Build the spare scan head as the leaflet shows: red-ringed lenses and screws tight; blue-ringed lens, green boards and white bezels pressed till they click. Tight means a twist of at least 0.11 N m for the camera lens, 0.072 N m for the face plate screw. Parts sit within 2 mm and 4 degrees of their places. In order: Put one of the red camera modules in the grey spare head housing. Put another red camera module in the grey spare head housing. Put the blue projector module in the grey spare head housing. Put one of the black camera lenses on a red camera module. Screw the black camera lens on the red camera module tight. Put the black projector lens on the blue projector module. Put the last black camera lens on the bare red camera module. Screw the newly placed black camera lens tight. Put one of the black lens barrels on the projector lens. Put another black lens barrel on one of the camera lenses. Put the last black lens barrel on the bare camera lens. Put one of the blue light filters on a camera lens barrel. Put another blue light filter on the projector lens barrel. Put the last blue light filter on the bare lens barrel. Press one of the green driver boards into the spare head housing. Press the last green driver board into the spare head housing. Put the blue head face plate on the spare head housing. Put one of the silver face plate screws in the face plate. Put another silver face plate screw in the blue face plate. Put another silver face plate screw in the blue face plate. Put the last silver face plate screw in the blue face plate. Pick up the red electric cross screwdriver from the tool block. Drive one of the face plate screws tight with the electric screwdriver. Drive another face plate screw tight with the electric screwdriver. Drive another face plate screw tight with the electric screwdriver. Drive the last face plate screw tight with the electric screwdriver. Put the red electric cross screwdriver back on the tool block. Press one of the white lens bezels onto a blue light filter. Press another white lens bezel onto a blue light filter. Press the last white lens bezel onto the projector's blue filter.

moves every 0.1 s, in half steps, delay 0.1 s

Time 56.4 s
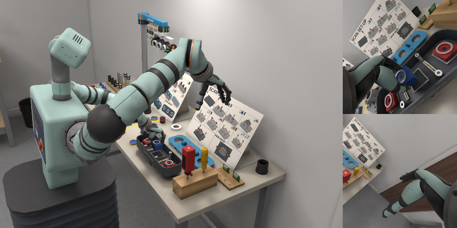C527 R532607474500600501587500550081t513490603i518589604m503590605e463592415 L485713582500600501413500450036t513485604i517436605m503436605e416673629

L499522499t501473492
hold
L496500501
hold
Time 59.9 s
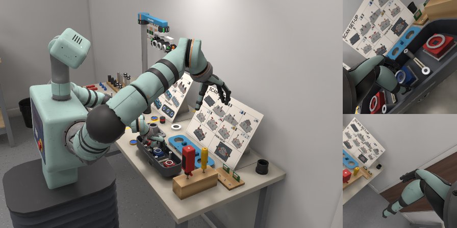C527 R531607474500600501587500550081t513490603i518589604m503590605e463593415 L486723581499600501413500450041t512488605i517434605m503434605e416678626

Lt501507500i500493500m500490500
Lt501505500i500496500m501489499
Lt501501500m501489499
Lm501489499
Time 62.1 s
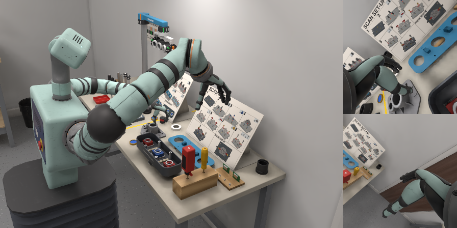C527 R532607474500600501587500550081t513490603i518589604m503590605e463593415 L488706631498600500413499451053t513493605i517428605m503428606e397661643

L503498601
L501498602
L503500601
L503504601
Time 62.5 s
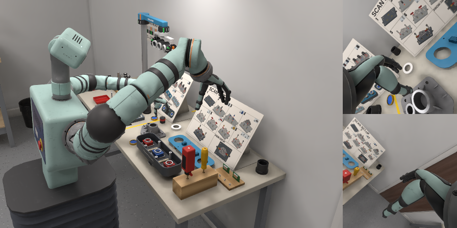C527 R531607474500600501587500550081t513490603i518589604m503590605e463593415 L488706654499600500413499451052t513493605i517428605m503428606e394658644

L503512598
L503522592
L501540569
L501550545
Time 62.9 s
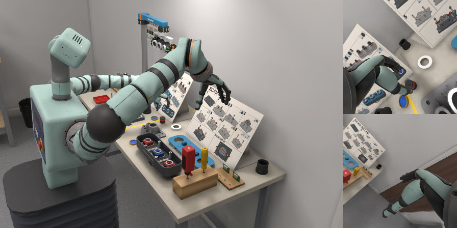C527 R531607475500600501587500550081t513490603i518589604m503590605e463593415 L489709676499600499413499451052t513493605i517428605m503428606e399659643

L500546521
L500534503
L499516496
hold
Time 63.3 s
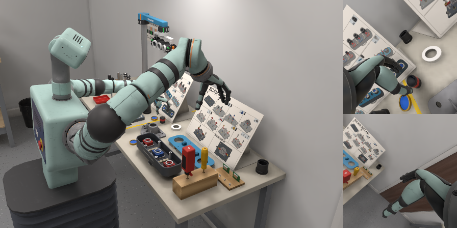C527 R532607475500600501587500550081t513490603i518589604m503590605e463593415 L489720683500600500413500451052t513493605i517428605m503428606e404663640

hold
hold
hold
L499500499
L499514499
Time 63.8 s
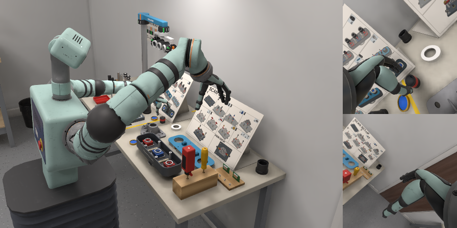C527 R531607475500600501587500550081t513490603i518589604m503590605e463593415 L489720683500600500413500450052t513493605i517428605m503428606e404664640

L499528499
L499536499499498499500
L497538497
L497528500501500499500
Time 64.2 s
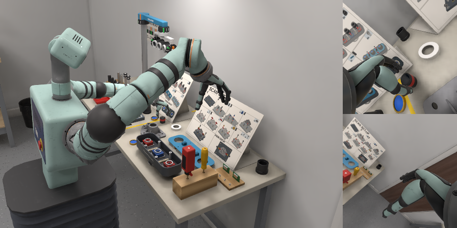C527 R531607475500600501587500550081t513490603i518589604m503590605e463593415 L489726682500600500413500450052t513493605i517428605m503428606e406666638

L499516499
hold
hold
L497498500
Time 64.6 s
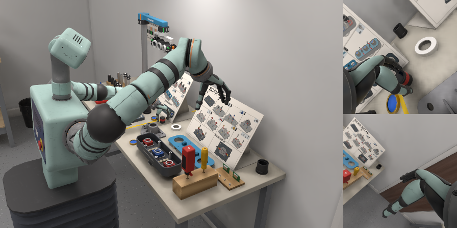C527 R532607475500600501587500550081t513490603i518589604m503590605e463593415 L489731682500600500413500450052t513493605i517428605m503428606e407669636

hold
L499496499
Lt500499500i500502500m500503500
Lt500496500i500504500m500505500
Li500504500m500505500
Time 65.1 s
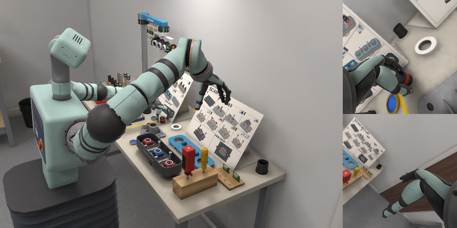C527 R532607475500600501587500550081t513490603i518589604m503590605e463593415 L489731682500600500413500450052t513493605i517428605m503429606e407669636

Li500505500m500505500
Lt500496500i500505500m500506500
Li500505500m500506500
Lt500496500i500505500m500506500
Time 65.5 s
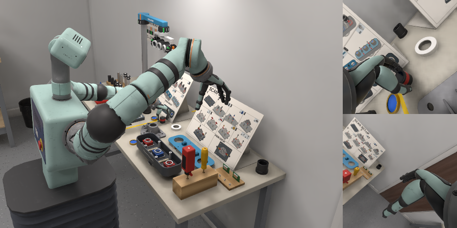C527 R532607475500600501587500550081t513490603i518589604m503590605e463593415 L489731682500600500413500450042t513489605i517434605m503435606e407669636

Lt500496500i500505500m500506500
Lt500496500i500506500m500506500
Lt500495500i500506500m500506500
Lt500495500i500506500m500501500
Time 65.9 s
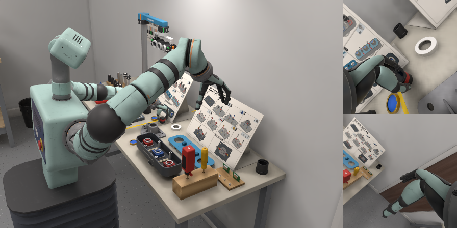C527 R532607475500600501587500550081t513490603i518589604m503590605e463593415 L489731682500600500413500450031t513485605i517440606m503442606e407669636

Lt500498499i500501499m500502499
Lt500491498i500505498m500504498
Lt501485496i500509497m500506497
Lt501480495i500511497m500507497
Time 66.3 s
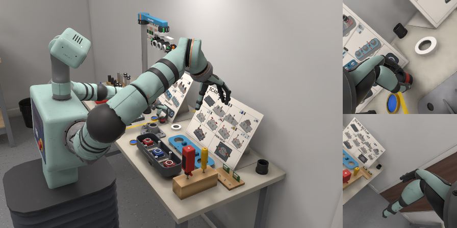C527 R532607475500600501587500550081t513490603i518589604m503590605e463593415 L489731682500600500413500450028t513484605i518443605m503444605e407669636

hold
Lt501485497i499510498m501506498
Lt501488498i499508499
Li499508498
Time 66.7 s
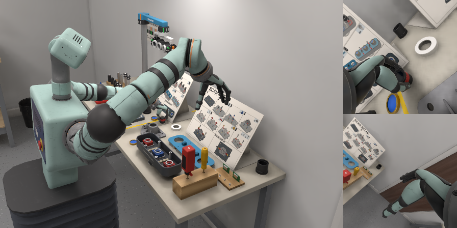C527 R532607475500600501587500550081t513490603i518589604m503590605e463593415 L489731682500600500413500450027t513483604i518443605m503444605e407669636

Lm500505499
L499492499
L499474499
L494452497
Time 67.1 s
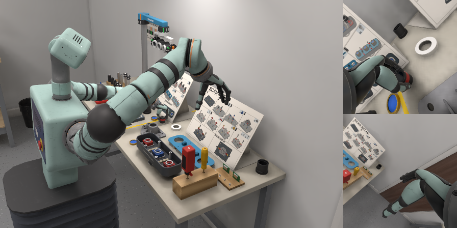C527 R532607475500600501587500550081t513490603i518589604m503590605e463593415 L489730682500600500413500450027t513483605i517444605m503444606e407669636

L479430489
L463418480t501484497i500508498m500505498
L438436468t501483496i500509498m501506498e412462534
L417460454t501481495i500511497m501507497
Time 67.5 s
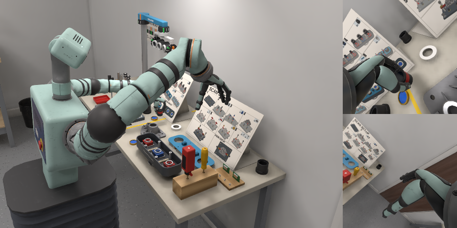C527 R532607475500600501587500550081t513490603i518589604m503590605e463593415 L484716679501600501413501450027t513483605i517443605m503444606e397663642

L410468449
L412466451
L418470455
L428478460
